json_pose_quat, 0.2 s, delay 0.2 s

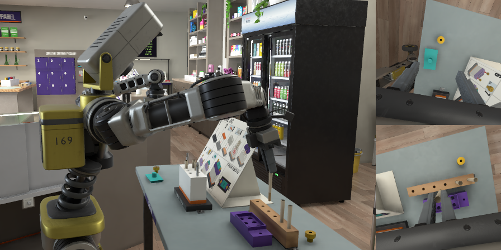R 478 -266 192, 29 -5 -96, -16 -99 0, 11. L 350 378 223, 0 0 -100, 99 -16 0, 72. Base. Camera -147 -1109 479, 39 91 -16, 92 -40 1
{"right": {"position": [0.478, -0.266, 0.192], "rotation": [0.012, 0.986, -0.079, 0.149], "gripper": 0.011}, "left": {"position": [0.350, 0.378, 0.223], "rotation": [0.001, 0.763, 0.647, 0.000], "gripper": 0.072}, "base": [0.000, 0.000, 0.000]}

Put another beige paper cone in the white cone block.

{"right": {"position": [0.447, -0.184, 0.218], "rotation": [0.013, 0.986, -0.079, 0.148], "gripper": 0.010}}
